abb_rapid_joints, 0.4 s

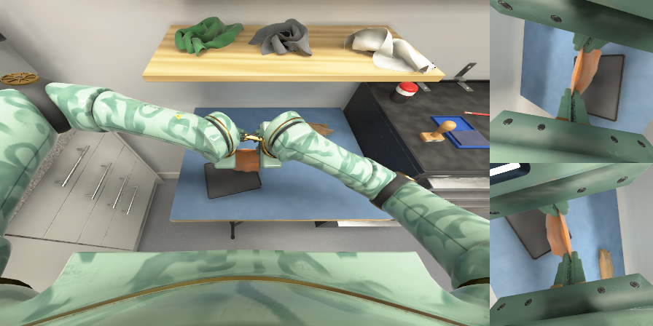R joints 48 22 -60 126 73 -128 26, 429 -45 974, 49 16 -86, 87 1 50, 4. L joints 90 23 -101 123 79 -102 46, 428 42 973, 50 -8 -87, -87 0 -50, 4. Torso joints 359. Base. Head 0 58. Camera 128 4 1381, 53 0 -85, 0 -100 0
T_ROB_R: MoveAbsJ [48.4,22.3,-60.1,126.2,72.8,-128.4,25.7], vmax, fine, tool0;
T_ROB_R: g_MoveTo 3.7;
T_ROB_L: MoveAbsJ [89.7,23.4,-101.3,123.5,79.0,-101.9,45.7], vmax, fine, tool0;
T_ROB_L: g_MoveTo 3.8;
Set_torso [359.1];
Set_base [0.0,0.0,0.0];
Set_head [0.0,58.0];

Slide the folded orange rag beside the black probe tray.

T_ROB_R: MoveAbsJ [48.3,22.4,-60.0,126.4,72.7,-128.3,25.6], vmax, fine, tool0;
T_ROB_R: g_MoveTo 0.0;
T_ROB_L: MoveAbsJ [89.7,23.2,-101.3,123.4,79.0,-102.1,45.9], vmax, fine, tool0;
T_ROB_L: g_MoveTo 0.0;
Set_base [-0.1,0.7,0.0];
